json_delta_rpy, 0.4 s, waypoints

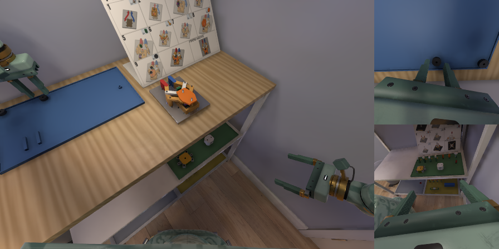R 381 -344 697, 55 65 -52, 77 -64 2, 110. L 579 525 862, 0 0 -100, -39 92 0, 34. Base. Camera 195 1 1235, 57 1 -82, 2 -100 0

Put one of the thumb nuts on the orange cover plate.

{"right": {"position": {"x": -0.1, "y": 0.0, "z": -0.2}}, "left": {"position": {"x": 0.7, "y": 0.1, "z": -16.4}, "rotation": {"roll": 0.0, "pitch": 0.0, "yaw": 0.5}}}
